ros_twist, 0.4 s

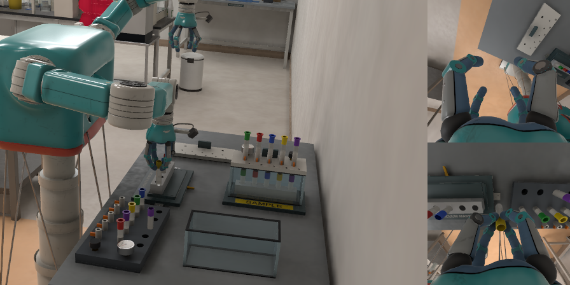R 339 -148 951, 0 -1 -100, -75 -66 1, 10, tips 0 -9 123, 12 0 123, 0 15 123, -11 0 123. L 316 440 1168, -1 0 -100, 92 -39 -1, 71, tips 0 42 123, 42 0 123, 0 -42 123, -42 0 123. Base. Camera 551 -1518 1555, -5 93 -36, 99 8 8

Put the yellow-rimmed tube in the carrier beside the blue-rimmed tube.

right_twist: {linear: {x: -0.020, y: 0.193, z: 0.002}, angular: {x: -0.01, y: 0.00, z: 0.04}}
right_gripper: {position: 0.000}
right_thumb: {thumb_x: 0.000, thumb_y: 0.000, thumb_z: 0.000}
right_index: {index_x: 0.000, index_y: 0.000, index_z: 0.000}
right_middle: {middle_x: 0.000, middle_y: 0.000, middle_z: 0.000}
right_ring: {ring_x: 0.000, ring_y: 0.000, ring_z: 0.000}
left_twist: {linear: {x: 0.000, y: 0.000, z: 0.000}, angular: {x: 0.00, y: 0.00, z: 0.00}}
left_gripper: {position: 0.071}
left_thumb: {thumb_x: 0.000, thumb_y: 0.000, thumb_z: 0.000}
left_index: {index_x: 0.000, index_y: 0.000, index_z: 0.000}
left_middle: {middle_x: 0.000, middle_y: 0.000, middle_z: 0.000}
left_ring: {ring_x: 0.000, ring_y: 0.000, ring_z: 0.000}
cmd_vel: {linear: {x: 0.000, y: 0.000}, angular: {z: 0.000}}
